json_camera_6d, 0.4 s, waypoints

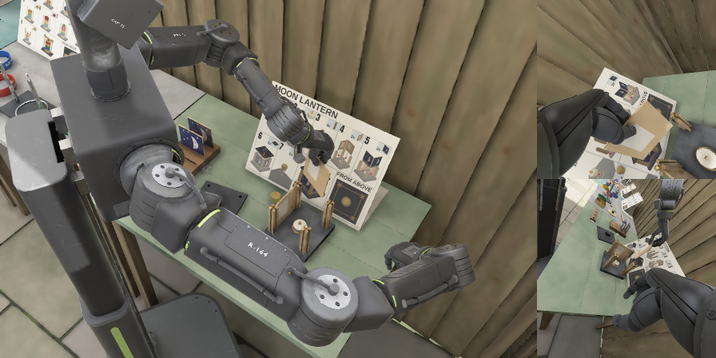R 278 208 1092, -1 64 77, -44 -69 57, 18, tips 12 17 105, 13 61 105, 5 36 62, -8 33 55, -18 33 50. L 134 -44 1316, -1 58 81, -95 26 -20, 0, tips 13 -33 104, 16 -45 106, 3 -44 106, -10 -42 102, -23 -40 91. Base. Camera 2020, 1 -65 -76
{"right": {"position": [0.278, 0.208, 1.092], "rotation": [-0.897, 0.333, -0.289, -0.441, -0.690, 0.574], "gripper": 0.018, "thumb": [0.012, 0.017, 0.105], "index": [0.013, 0.061, 0.105], "middle": [0.005, 0.036, 0.062], "ring": [-0.008, 0.033, 0.055], "little": [-0.018, 0.033, 0.050]}, "left": {"position": [0.134, -0.044, 1.316], "rotation": [0.324, 0.773, -0.546, -0.946, 0.256, -0.199], "gripper": 0.000, "thumb": [0.013, -0.033, 0.104], "index": [0.016, -0.045, 0.106], "middle": [0.003, -0.044, 0.106], "ring": [-0.010, -0.042, 0.102], "little": [-0.023, -0.040, 0.091]}, "base": [0.000, 0.000, 0.000]}

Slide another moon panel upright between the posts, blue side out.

{"right": {"position": [0.278, 0.207, 1.092], "rotation": [-0.897, 0.333, -0.289, -0.441, -0.689, 0.575], "gripper": 0.018, "thumb": [0.013, 0.017, 0.105], "index": [0.013, 0.061, 0.105], "middle": [0.005, 0.036, 0.062], "ring": [-0.008, 0.033, 0.055], "little": [-0.018, 0.033, 0.050]}, "left": {"position": [0.134, -0.042, 1.319], "rotation": [0.292, 0.782, -0.551, -0.956, 0.264, -0.132], "gripper": 0.000, "thumb": [0.012, -0.047, 0.098], "index": [0.016, -0.035, 0.102], "middle": [0.004, -0.040, 0.103], "ring": [-0.010, -0.040, 0.102], "little": [-0.023, -0.041, 0.092]}, "base": [0.000, 0.000, 0.000]}
